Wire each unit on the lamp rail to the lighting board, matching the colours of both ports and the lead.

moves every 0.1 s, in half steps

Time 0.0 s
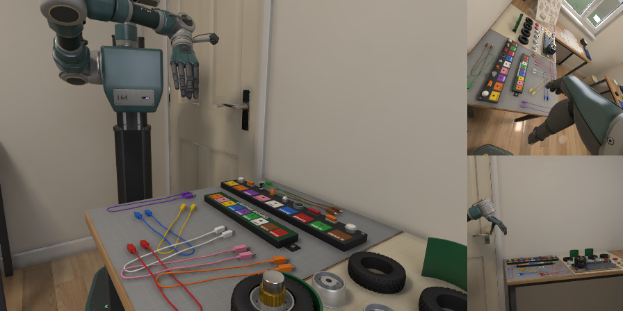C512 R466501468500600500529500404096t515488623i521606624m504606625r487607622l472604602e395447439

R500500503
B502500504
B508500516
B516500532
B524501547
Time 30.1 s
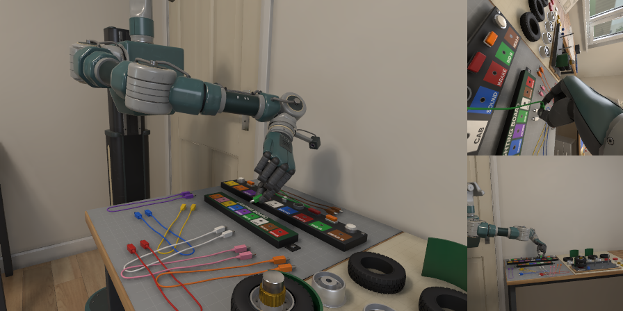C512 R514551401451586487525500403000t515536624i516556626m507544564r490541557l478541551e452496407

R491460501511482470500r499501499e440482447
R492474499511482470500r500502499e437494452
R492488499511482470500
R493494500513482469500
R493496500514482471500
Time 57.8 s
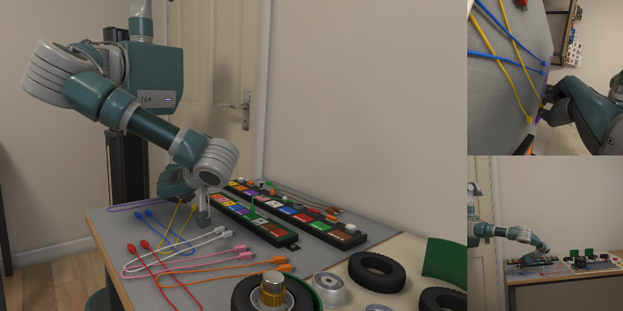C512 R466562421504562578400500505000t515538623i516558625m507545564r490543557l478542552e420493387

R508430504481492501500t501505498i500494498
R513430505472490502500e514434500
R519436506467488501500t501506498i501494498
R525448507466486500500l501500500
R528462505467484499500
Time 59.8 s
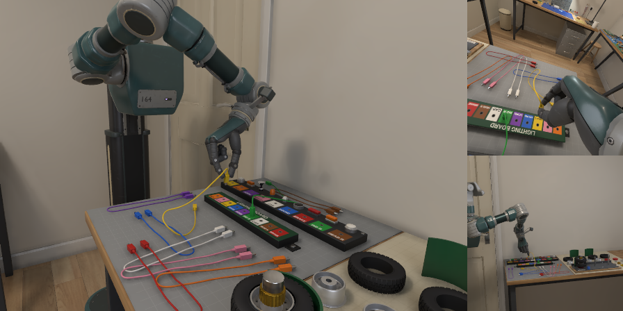C512 R494546419513594469410499457000t515537624i516558625m507545563r490543556l478542551e453458411

R516518506468486486500e518540505
R511522505470486485500t501507498i501493497e517554500
R508522504471488484500t501506499i501494498e513556498
R503516505477490484500e507550495
R501510504482492488500e500538493
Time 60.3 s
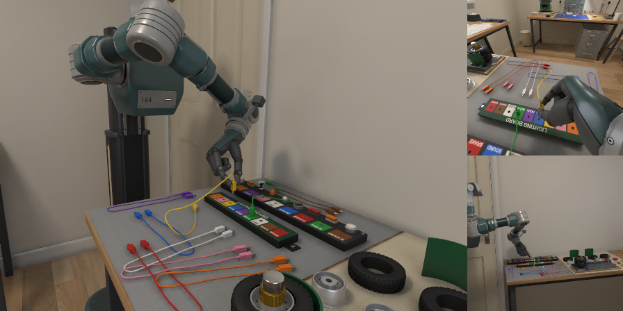C512 R498550419530581449415499447000t515537624i516558625m507545563r490543556l478542551e457470411

Rt501507498e498522494
hold
hold
hold
hold
R494508516500498500500e500522497
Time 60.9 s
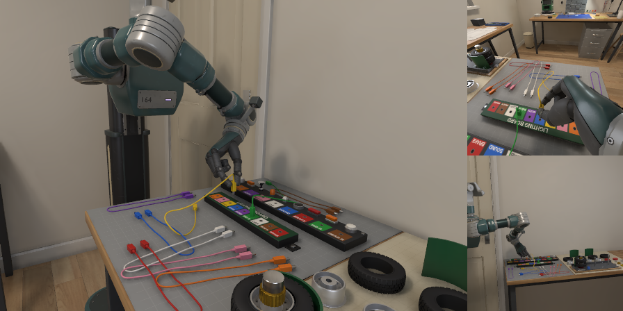C512 R497551419532579447415499447000t515537624i516558625m507545563r490543556l478542551e457473410

R492518530503498500500e498542494
R491526533e501558494
R492526527503500500500
R496522515e500534500
R497520507e497528500
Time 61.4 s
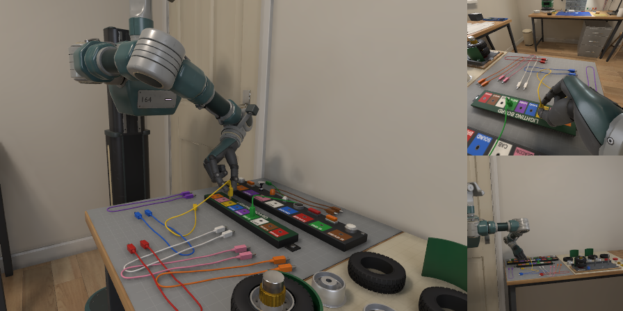C512 R496557426532580450416500446000t515537624i516558625m507545563r490543556l478542551e457484410

R498512501
R498508501
R500510503
R501506502
R501508502t501507498i501492498
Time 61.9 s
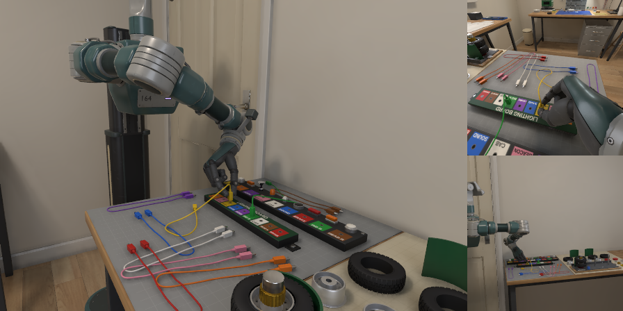C512 R496559426532580449416500446000t515537624i516558625m507545563r490543556l478542551e457487410

R501508502t501509497i501491497
Rt501510496i502489496
R500506503t501512496i502488496
Rt501514495i502486495
Rt501515495i502485494
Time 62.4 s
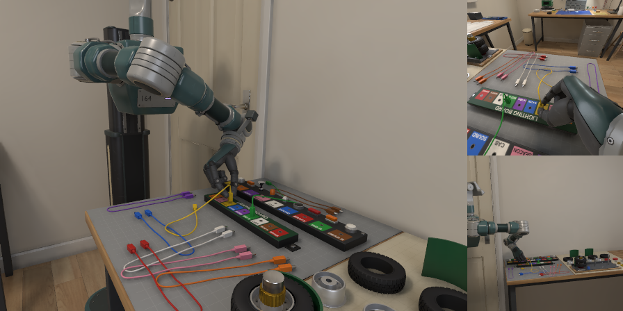C512 R496560426532580449416500446000t516538624i516557625m507545563r490543556l478542551e457487410

hold
Rm500500499
Rt501518493i503482492
R501506502t502527488i505474487e500508500
R500508503t502528487i505473486e495520496
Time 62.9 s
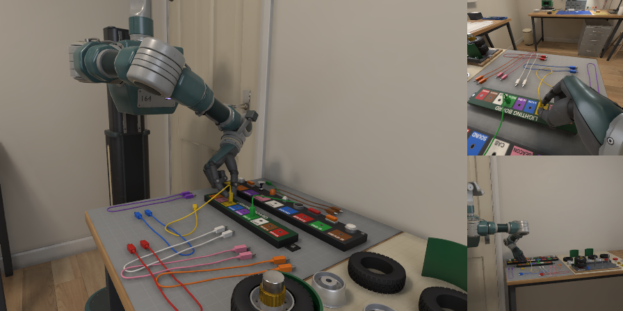C512 R496560426532580449416500446000t516538624i516556624m507545562r490543556l478542551e457488410

R500510503
R501514502i505473486
R502518503
R502518503
R500514503
